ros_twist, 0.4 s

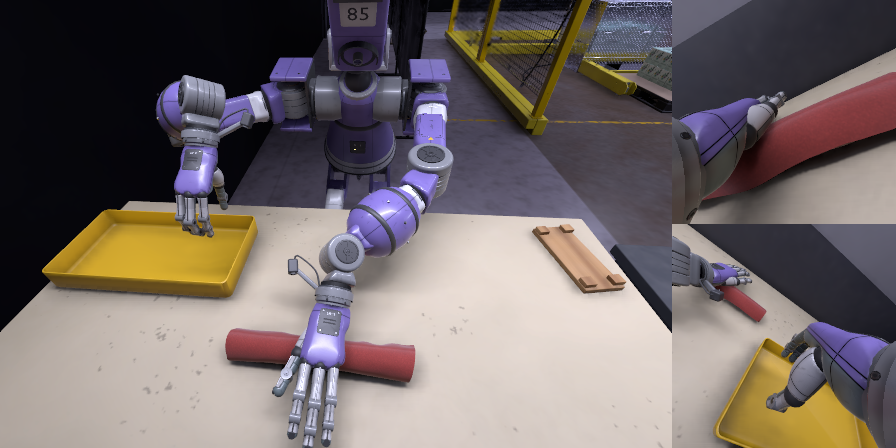R 558 -255 118, 0 0 -100, 100 -2 0, 66, tips 15 6 125, 21 87 126, 4 87 125, -13 88 122. L 807 -31 -19, 43 -15 -89, -90 -8 -42, 29, tips 56 -104 74, 27 -143 97, 4 -154 102, -18 -145 98. Base. Camera 997 48 507, -75 -10 -66, -12 99 -2

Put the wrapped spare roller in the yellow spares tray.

right_twist: {linear: {x: 0.000, y: 0.000, z: 0.000}, angular: {x: 0.00, y: 0.00, z: 0.00}}
right_gripper: {position: 0.066}
right_thumb: {thumb_x: 0.000, thumb_y: 0.000, thumb_z: 0.000}
right_index: {index_x: 0.000, index_y: 0.000, index_z: 0.000}
right_middle: {middle_x: 0.000, middle_y: 0.000, middle_z: 0.000}
right_ring: {ring_x: 0.000, ring_y: 0.000, ring_z: 0.000}
left_twist: {linear: {x: -0.035, y: 0.047, z: 0.116}, angular: {x: 0.04, y: 0.00, z: 0.00}}
left_gripper: {position: 0.029}
left_thumb: {thumb_x: 0.003, thumb_y: 0.000, thumb_z: 0.001}
left_index: {index_x: 0.000, index_y: 0.000, index_z: 0.000}
left_middle: {middle_x: 0.000, middle_y: 0.000, middle_z: 0.000}
left_ring: {ring_x: 0.000, ring_y: 0.000, ring_z: 0.000}
cmd_vel: {linear: {x: 0.000, y: 0.000}, angular: {z: 0.000}}
